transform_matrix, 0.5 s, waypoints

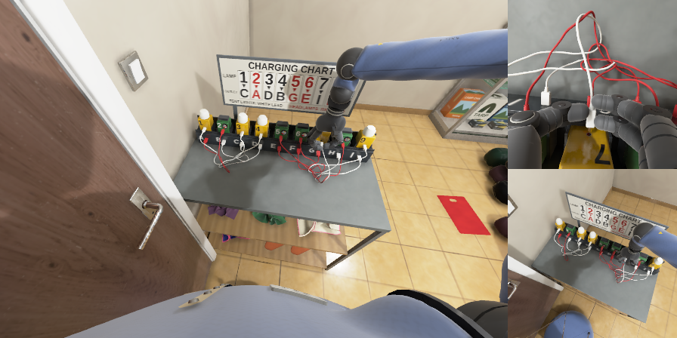R 748 -288 98, -1 0 -100, 10 100 0, 4, tips 0 -16 158, 15 8 160, -15 13 160. Base. Camera 133 -4 710, 62 2 -79, 3 -100 0
matrix: -0.995 0.096 -0.012 0.748 0.096 0.995 -0.003 -0.288 0.012 -0.005 -1.000 0.098; gripper: 0.004; thumb: 0.000 -0.016 0.158; index: 0.015 0.008 0.160; middle: -0.015 0.013 0.160
base: 0.000 0.000 0.000

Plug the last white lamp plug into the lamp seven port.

matrix: -0.991 0.131 0.007 0.757 0.131 0.991 0.004 -0.289 -0.007 0.005 -1.000 0.098; gripper: 0.000; thumb: 0.000 -0.001 0.149; index: 0.015 -0.005 0.153; middle: -0.015 0.000 0.153
